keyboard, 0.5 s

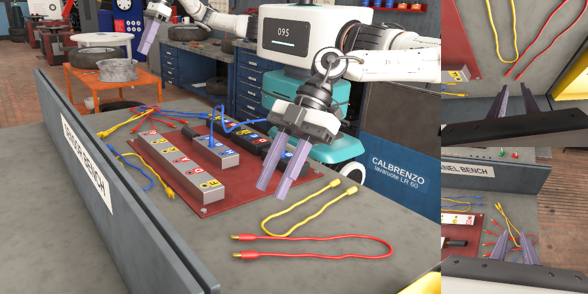R -275 205 1308, -40 89 -21, -46 0 89, 30. L 99 348 592, -42 82 -39, 68 0 -73, 35. Base. Camera 1342, 0 41 91, 100 -1 0

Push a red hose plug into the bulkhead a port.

L> a32 f46 s50 k11 e19 j17
